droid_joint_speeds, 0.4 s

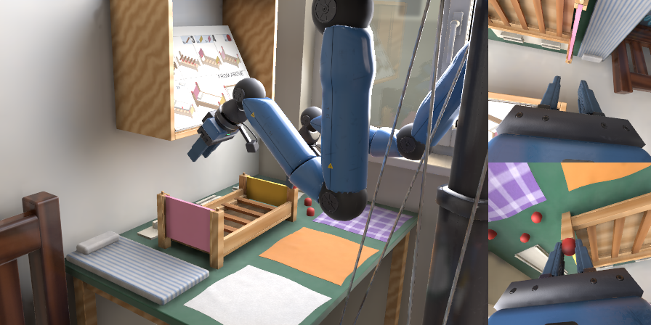R joints -24 22 76 0 -83 0, 579 10 871, 24 11 -96, -41 91 1, 25. L joints 22 -11 141 -6 -88 7, 426 376 1045, 58 34 -74, -50 86 0, 36. Torso joints 738. Base. Camera -739 779 1399, 87 -39 -29, -41 -91 2

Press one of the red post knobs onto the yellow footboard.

[0.00, -0.01, 0.01, 0.00, 0.00, 0.00, 0.60, 0.00, 0.00, 0.01, 0.00, 0.00, 0.00, 0.62, 0.000, 0.000, 0.000, 0.000]
